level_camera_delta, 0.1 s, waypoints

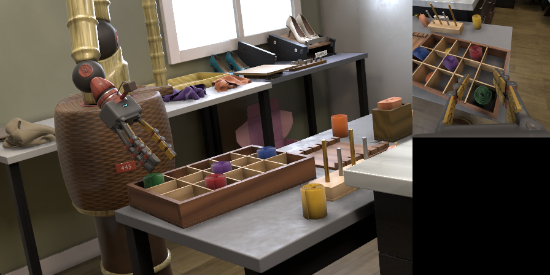R -167 375 1482, 56 74 -37, -56 1 -83, 64. Camera 498, -3 23 97, 99 14 0

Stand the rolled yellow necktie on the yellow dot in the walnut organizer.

R562497461500502500500
